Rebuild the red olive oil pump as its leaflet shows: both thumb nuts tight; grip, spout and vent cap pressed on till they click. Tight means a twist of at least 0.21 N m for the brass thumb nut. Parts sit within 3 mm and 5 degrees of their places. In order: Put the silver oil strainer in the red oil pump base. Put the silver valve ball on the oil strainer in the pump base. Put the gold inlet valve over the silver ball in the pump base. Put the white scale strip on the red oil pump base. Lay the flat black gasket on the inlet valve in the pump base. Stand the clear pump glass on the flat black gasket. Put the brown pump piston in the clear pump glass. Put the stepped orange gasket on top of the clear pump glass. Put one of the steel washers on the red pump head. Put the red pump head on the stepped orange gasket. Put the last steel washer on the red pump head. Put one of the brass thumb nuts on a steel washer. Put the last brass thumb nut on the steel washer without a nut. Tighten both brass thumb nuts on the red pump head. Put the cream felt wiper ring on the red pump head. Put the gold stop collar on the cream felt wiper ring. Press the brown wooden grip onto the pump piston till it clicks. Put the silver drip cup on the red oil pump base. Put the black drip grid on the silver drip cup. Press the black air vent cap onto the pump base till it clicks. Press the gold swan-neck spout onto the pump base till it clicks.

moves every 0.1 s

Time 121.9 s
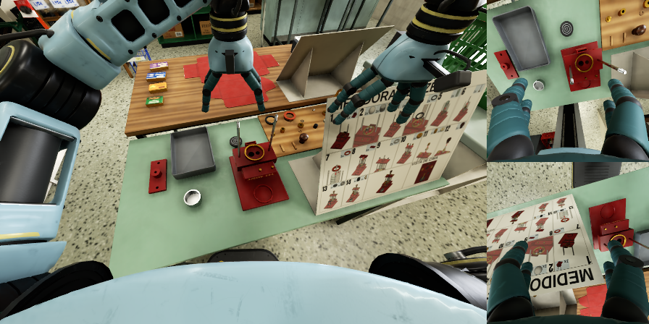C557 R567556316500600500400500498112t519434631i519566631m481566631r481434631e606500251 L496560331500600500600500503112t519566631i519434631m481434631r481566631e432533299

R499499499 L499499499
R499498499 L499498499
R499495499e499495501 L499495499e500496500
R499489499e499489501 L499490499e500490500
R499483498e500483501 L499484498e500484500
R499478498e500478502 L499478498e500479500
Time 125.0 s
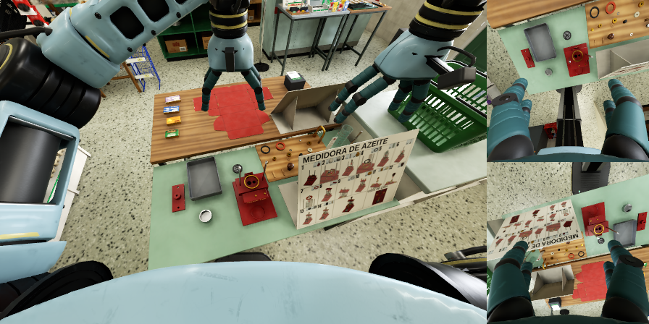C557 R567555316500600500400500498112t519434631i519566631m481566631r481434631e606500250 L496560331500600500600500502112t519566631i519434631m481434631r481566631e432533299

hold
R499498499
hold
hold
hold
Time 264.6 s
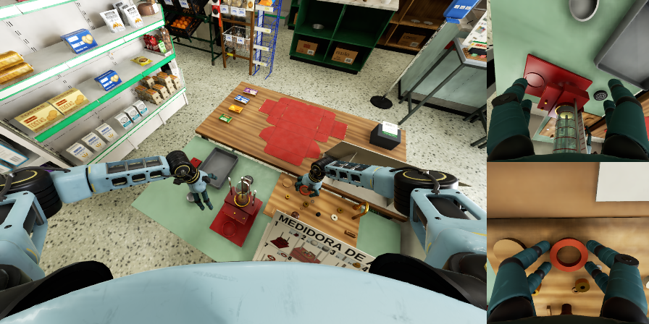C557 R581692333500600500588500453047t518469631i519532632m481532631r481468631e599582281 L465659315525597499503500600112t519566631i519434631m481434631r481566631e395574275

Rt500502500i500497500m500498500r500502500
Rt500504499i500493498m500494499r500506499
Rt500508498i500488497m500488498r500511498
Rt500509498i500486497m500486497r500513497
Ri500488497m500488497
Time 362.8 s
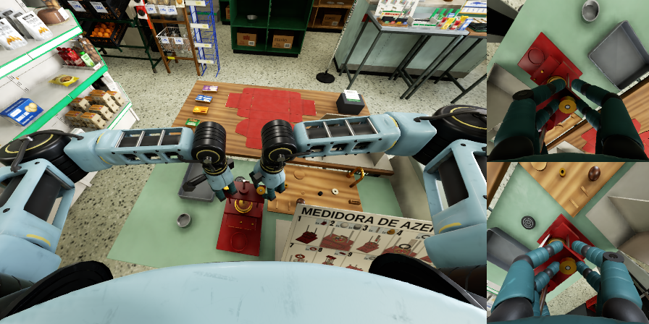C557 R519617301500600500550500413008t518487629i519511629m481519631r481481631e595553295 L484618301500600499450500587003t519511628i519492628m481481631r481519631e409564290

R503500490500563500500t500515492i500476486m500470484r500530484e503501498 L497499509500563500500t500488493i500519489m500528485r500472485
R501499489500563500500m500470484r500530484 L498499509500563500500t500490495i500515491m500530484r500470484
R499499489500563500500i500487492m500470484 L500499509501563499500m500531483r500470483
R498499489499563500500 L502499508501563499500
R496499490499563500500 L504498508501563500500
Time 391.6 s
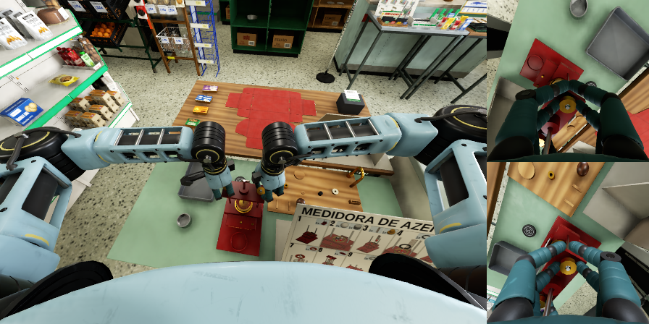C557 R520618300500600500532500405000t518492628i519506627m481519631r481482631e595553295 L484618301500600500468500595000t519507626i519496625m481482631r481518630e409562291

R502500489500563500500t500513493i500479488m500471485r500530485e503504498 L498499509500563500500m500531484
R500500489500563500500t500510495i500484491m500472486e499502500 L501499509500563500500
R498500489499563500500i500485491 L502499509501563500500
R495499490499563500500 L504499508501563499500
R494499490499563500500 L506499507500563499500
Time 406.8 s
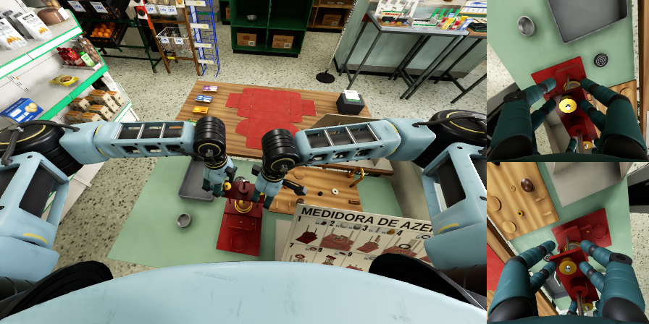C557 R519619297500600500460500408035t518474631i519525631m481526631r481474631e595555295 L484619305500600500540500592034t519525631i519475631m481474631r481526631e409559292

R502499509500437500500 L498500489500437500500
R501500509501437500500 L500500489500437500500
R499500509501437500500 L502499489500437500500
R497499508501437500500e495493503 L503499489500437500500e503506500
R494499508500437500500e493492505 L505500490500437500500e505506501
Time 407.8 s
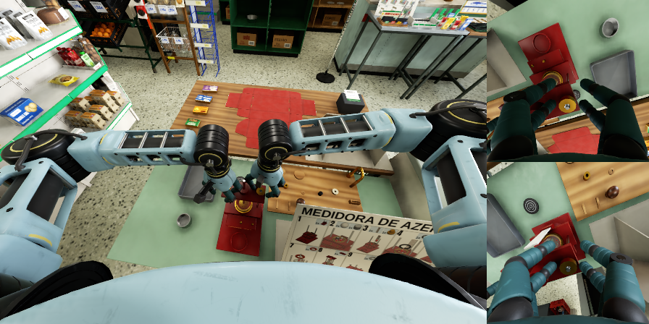C557 R518618303500600500586500449035t518474631i519525631m481526631r481474631e593551296 L486618299500600500414500550035t519525631i519475631m481474631r481526631e410564291

hold
R500500499t500506500i500494500m500494500r500507500 L500500499t500494500i500507500m500506500r500494500
R500500499500503501500t500512500i500488500m500488500r500513500 L500500500500503500500t500488500i500513500m500512500r500488500
R502500497500522501500t500513500i500488500m500488500r500513500 L497500501500522500500t500488500m500512500r500488500
R505499494500543500500t500504499i500494499m500495499r500506499 L495500504500543500500t500494500i500506500m500507500r500495500
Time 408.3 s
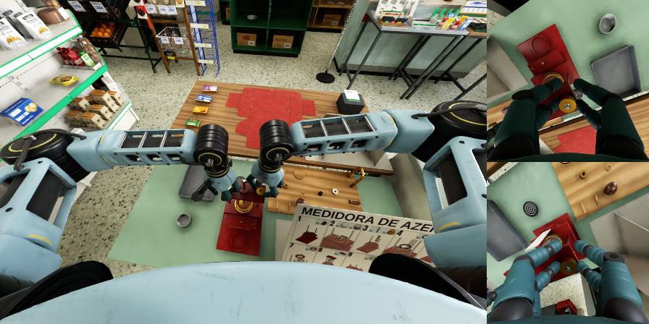C557 R518618303499600500578501437013t518486631i519515631m481520632r481481632e593552296 L485618299500600499422500563013t519514631i519486631m481480632r481519632e410564291

R506500491500558500500t500506497i500488495m500485494r500514494 L494500506501558500500t500498499i500503498m500504498r500496498
R505500490499562500500t500511493i500480489m500475488r500525487 L495500507500562500500t500495497i500510495m500513495r500487495
R503500489499563500500t500514492i500478487m500471485r500529484e504504497 L496500508500563500500t500489495i500518492m500521491r500479491
R501499489499563500500t500511494i500482489m500469484r500531483e500502499 L498499509500563500500t500485492i500523487m500528486r500471486
R499499489500563499500i500486491m500469483r500532482 L500499509500563500500t500487493i500519488m500531484r500469484
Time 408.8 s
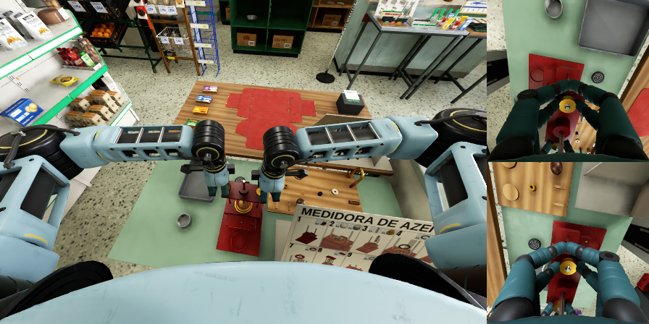C557 R520619299500600500493500400000t518492627i519503625m481518631r481482631e596554294 L483619303500600499507501600000t519507628i519496627m481482631r481518631e408561291

R497499489500563499500 L502499508501563500500t500490494i500516490m500530485r500470485
R495499490500563500500 L504499508501563499500t500490495i500515491r500471485
R494499490500563500500 L506499507500564499500m500529485
R492499492500563500500 L507499506500564500500r500470485
R492499494500560500500e494506503 L508499504500560500500i500516491m500530485
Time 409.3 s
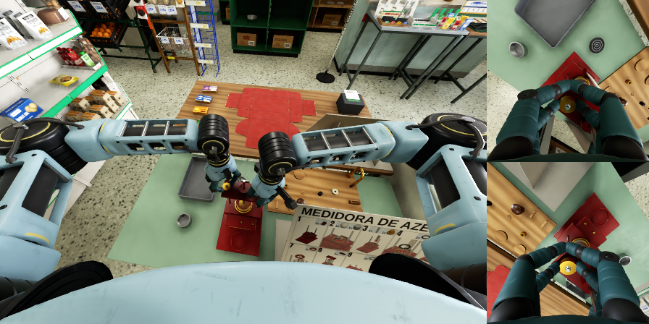C557 R518619295500600500414501450000t518493627i519503625m481518631r481482631e594557295 L486619307499600499587501550000t519507627i519497626m481482631r481518631e411558293

R494499496500542501500e495502502 L506499502501541500500
R497499497500521501500 L503499500501520499500
R499499498
L500499499500501500500
Li500515491m500529485r500471485
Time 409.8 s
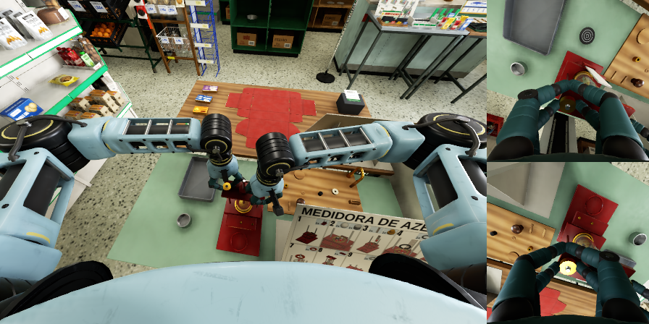C557 R516619294500600500403500475000t518493627i519503625m481518631r481482631e593558296 L487619307500600500597500525000t519507628i519497627m481482631r481518631e412558293

hold
hold
hold
hold
hold
hold
hold
Lt500490495
Lm500529486
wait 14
R500499499500499500500t500505498i500491495m500474487r500527487 L499499499500499500500t500494497i500510494m500524489r500476489
R500499499500500500500t500495502i500505502m500488495r500512495 Lt500505501i500496501m500510496r500490496
R500499499500497500500t500485504i500519505m500504499r500496499 L499499499500497500500t500515503i500481504m500496499r500504499e499497500
R503499500500479500500t500483504i500522506m500507500r500492500 L497499497500479500500t500517503i500478504m500493500r500508500e497498499
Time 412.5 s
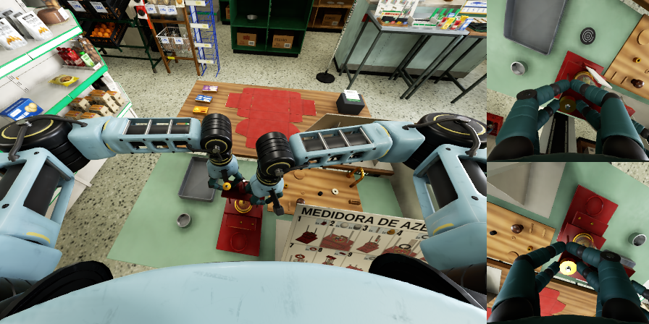C557 R516619294500600500404500474004t518487629i519508627m481519631r481481631e593558296 L487619307500600500596500527004t519513629i519493628m481481631r481519631e412557294

R506499502500458500500m500508500r500492500 L494499496500459500500m500492500r500508500
R508500504500443500500 L492500493500444500500
R507500505501438500500m500502500r500498500 L492500492500438500500m500498500r500502500
R506500507501437500500 L494500491500437500500
R504499508501437500500e503492499 L496499490500437500500
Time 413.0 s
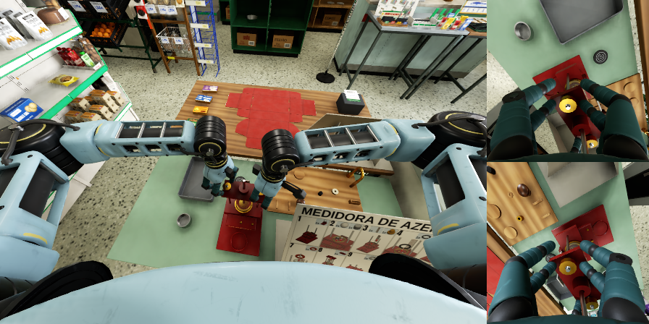C557 R519619297500600500452500412035t518475631i519525631m481526631r481474631e595556294 L484619305500600500549500587035t519525631i519475631m481474631r481526631e409559292

R502499509500437500500e500490501 L498499489500437500500
R501499509500441500500 L499500489500440500500
R500500506500459500500 L500500492500458500500
R500499502501479500500
hold
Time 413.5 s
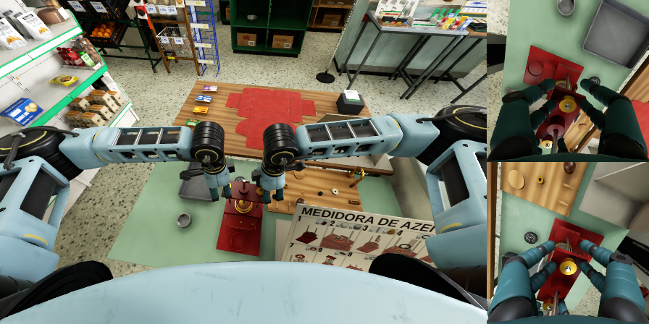C557 R520619300500600500524500403035t518475631i519525631m481526631r481474631e596553295 L484619302500600500476500597035t519525631i519475631m481474631r481526631e408561291

L500500499
hold
Rt500506500i500493500m500495500r500506500 Lt500495500i500505500m500505500r500494500
Rt500512500i500487500m500489500r500512500 L500500499500499500500t500489500i500511500m500511500r500488500
R499500499500499500500t500512500m500489500r500512500 Lt500489500i500511500m500511500
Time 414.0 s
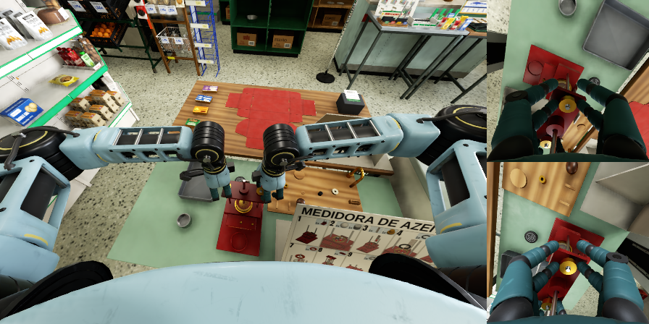C557 R520619300500600500525500403020t518482631i519518632m481520631r481480631e596553295 L484619302500600500475500597022t519518631i519481631m481480631r481520631e408562291

R499500499500500500500t500505500i500494500m500490500r500507500 Lt500495500i500505500m500505500r500495500
R500500498500504500500t500501499i500497499m500497499r500504499 L500499499500504500500t500498498i500506498m500508497r500492497
R500500495500522500500t500506497i500489495m500487495r500513495 L499500502500522500500t500492495i500515492m500519491r500481491
R500500492500541500500t500512494i500480490m500478490r500523490 L499500506500541500500t500484492i500525486m500529485r500470484
R499500490500554500500t500517492i500475485m500470485r500530484 L500499508500554500500t500485493i500523487m500531484r500468483
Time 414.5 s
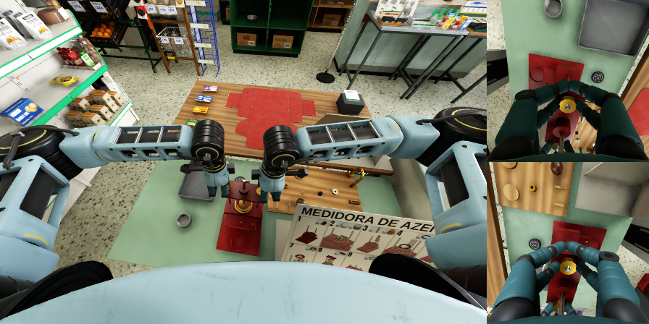C557 R520619299500600500503500400000t518491628i519506628m481519631r481481632e596554294 L483619303500600500497500600000t519508627i519496625m481482631r481518631e408561291

R498500489500558500500i500481488m500470484r500531483 L502499508500559500500t500491496i500514492m500530484e504491504
R496500490499560500500i500484490r500530484 L504499508501560500500r500470484
R495500491499557500500t500510495i500485491m500471485 L505499506501557500500
R496499494499540500500e496502502 L504499504500539500500
R497499496500520500500 L502499501500520500500
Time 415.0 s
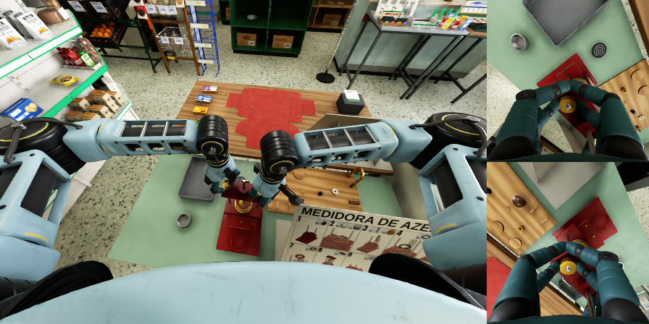C557 R518619295500600500426500433000t518493628i519503626m481518631r481482631e595556295 L485619306499600499574501567000t519508626i519497625m481482631r481518631e410558292

hold
hold
hold
hold
Rm500471485
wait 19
R500500499500500500500
Rt500506497i500490494m500476489r500525488 L499499499500500500500t500496498i500507496m500525488r500475488
Rt500494501i500506501m500491496r500510496 Lt500507502i500493503m500510496r500491496
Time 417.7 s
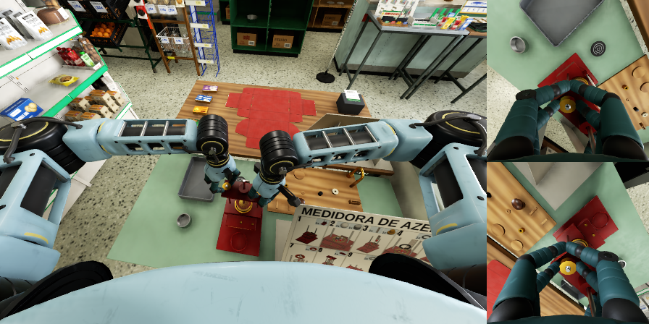C557 R518619295500600500425500434000t518493628i519503626m481518631r481482631e594556295 L485619306500600500576501565000t519508627i519497625m481482631r481518631e410558292

R500499499500501500500t500484503i500519504m500504499r500496499 L500499499500501500500t500516504i500480506m500496500r500505500
Rt500483503i500522505m500507500r500493500 Lt500517504i500478506m500493500r500507500
R500499499500498500500i500517504m500508501r500493500 L500499499500498500500i500483504m500492501r500508501
R501500501500484500500 L498499497500483500500t500505501r500505501
R503500503500467500500m500502500r500498500 L496499495500467500500m500498500r500502500
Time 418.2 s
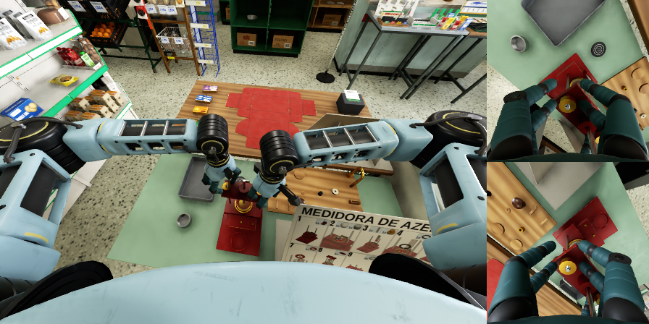C557 R519618296500600500428500430033t518475631i519524631m481526631r481475631e594556295 L485618306499600500572501570034t519525631i519476631m481474631r481526631e410558293

R504500505500456500500 L495500492501456500500
R504499506501451500500i500501500 L496500491500452500500m500501500
R503499506501451500500 L497500491500451500500
R502500506500453500500 L499500492500453500500e497503498
R501500504500468500500 L500500494500467500500
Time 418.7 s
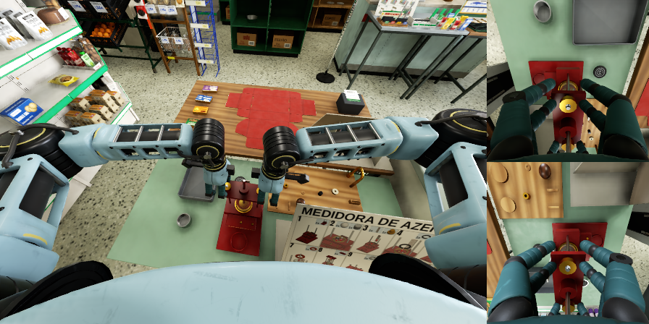C557 R520618299500600500492500400034t518475631i519525631m481526631r481474631e596554294 L483619303500600500508500600035t519526631i519475631m481474631r481526631e408560291

R500500502500484500500
L500499498
hold
hold
R500499499500499500500t500505500i500494500m500495500r500506500 L500500499500500500500t500494500i500506500m500506500r500495500
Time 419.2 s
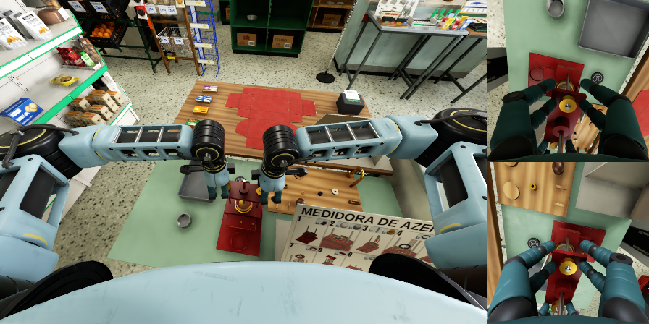C557 R520619299500600500506500400034t518475631i519525631m481526631r481474631e596554295 L483619303500600500494500600035t519525631i519475631m481475631r481526631e408560291

Rt500511500i500488500m500488500r500512500 L500500499500499500500t500488500i500512500m500512500r500488500
Rt500511500i500488500r500512500 Lt500488500i500512500m500512500
R500500499501501500500t500503500i500498499m500497500r500502500 L500499499500501500500t500499500i500502500m500502500r500497500
Rt500502499i500493497m500492497r500509497 Lt500498498i500506497m500509496r500493497
R500500498500504500500t500508495i500483491m500481491r500520491 L500500500500504500500t500492495i500515492m500520490r500481491
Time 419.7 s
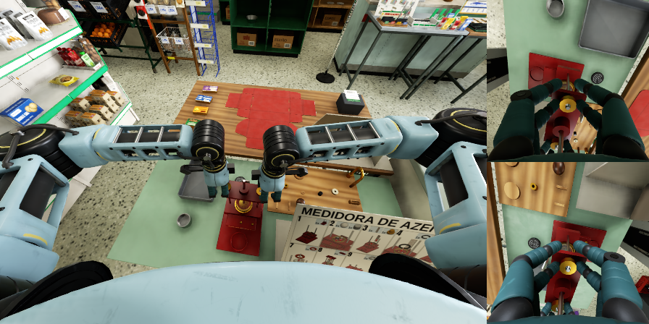C557 R520619299500600500506500400013t518485630i519514630m481519631r481481631e596554295 L483619303500600500495500600014t519515630i519486630m481481631r481519631e408560291

R499500495500522500500t500517491i500473485m500470484r500531484 L500500503500522500500t500483492i500526486m500530484r500471485
R499499492500543500500i500477486m500469483r500531482e500501500 L501499506500542500500t500485492i500523487m500531483r500470484
R497499490500557500500i500486492m500470484r500531483e498502501 L503499508501557500500t500491495i500514492m500531483r500470484
R496499490500559500500t500509496 L504499508501559500500
R496499493500542500500 L503499505500542500500
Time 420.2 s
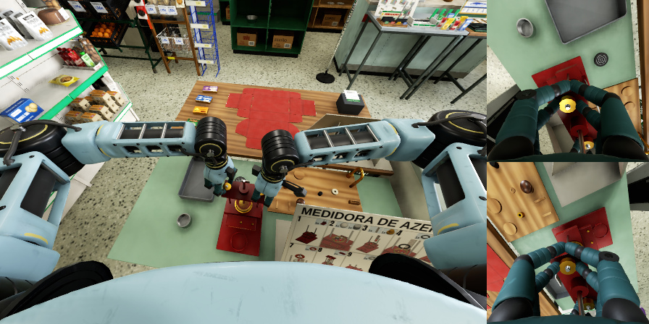C557 R519619296500600501442501418000t518492626i519502625m481518630r481482631e595555295 L484619306499600500558500582000t519508626i519497625m481482631r481518630e410559292

hold
R499499498499507500500 L500499500500507499500
Ri500487492
hold
hold
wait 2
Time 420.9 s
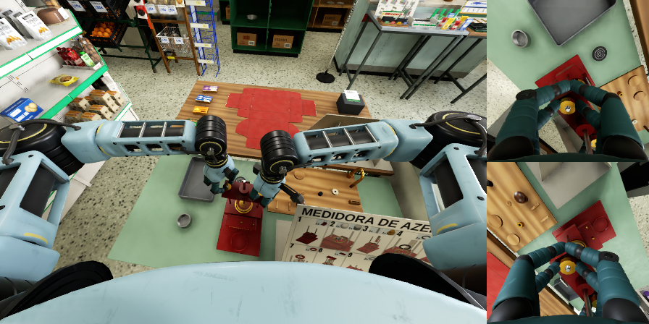C557 R519619295500600500434500425000t518492627i519502625m481518630r481482631e595556295 L484619306500600500567500574000t519508626i519497625m481482630r481518630e410558292

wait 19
R501500499501499500500t500507496i500489493m500473486r500528485 L502499497500499500500t500493497i500511494m500529485r500473486
Rt500499500i500501500m500484493r500517493 L502499497500498500500t500501501i500499500m500517493r500484494
Rt500489503i500515505m500500499r500501499 L502499497500499500500t500512504i500485505m500501499r500500499
R500499498500501501500t500485505i500522507m500506501r500494501 Lt500516504i500479506m500494501r500506501
Rt500487504i500519505m500507501r500493501 L501499497500496500500m500493501r500507501
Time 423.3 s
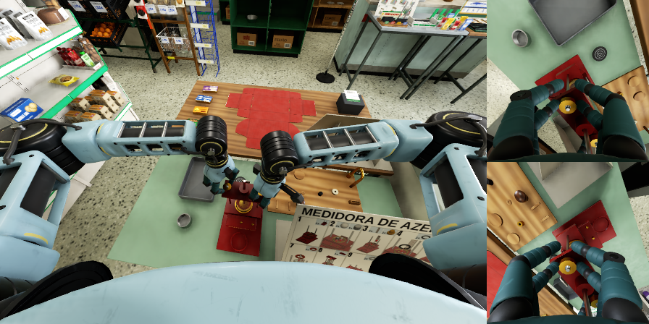C557 R519619296500600500434500425014t518483629i519513629m481520630r481480631e595556295 L485619306500600500566500575015t519517630i519487629m481480631r481520631e410558292

Rm500507501 L500499496500491500500m500494500
Rm500503500r500497500 L499499497500487500500m500497500r500503500
L498500497500486500500r500501500
R500500500i500501500r500501500 L499500498500490500500m500501500
Rr500501500 Lr500499500
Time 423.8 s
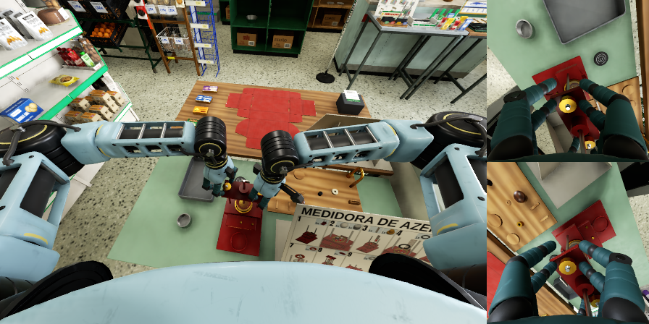C557 R519619296499600500434500425032t518476631i519524631m481525631r481475631e595556295 L484619305500600500553500585032t519524631i519476631m481475631r481525631e409559292

hold
hold
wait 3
R500499499500499500500t500512500i500489500m500489500r500512500 L499499499500499500500t500489500i500512500m500512500r500488500
hold
Rt500506500i500489500m500489500r500508500 Lt500496500i500503500m500504500r500497500
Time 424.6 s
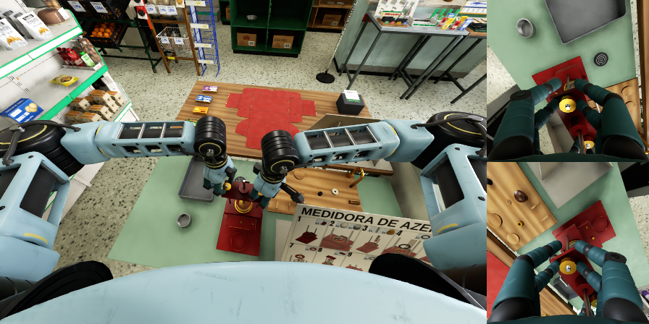C557 R519619296499600500434500425014t518486631i519516631m481520632r481481632e595556295 L484619305500600500552500586015t519515631i519485631m481480632r481519632e409559292

R500500498500501500500t500504500i500495500m500501500r500500499 L500500499500501500500t500498498i500506497m500509496r500491496
Rt500503499i500498499m500495498r500507497 Lt500492495i500515492m500520490r500480490
R500500499500502499500t500508497i500493497m500488496r500515495 L500500499500502500500t500484492i500526486m500530484r500469484
R499500498500507499500t500511495i500486493m500481493r500522492 L501499500500507500500t500486493i500523487m500531483r500468483
R498500497500514500500t500511495i500484492m500478491r500524490 L501499501500514500500i500514492
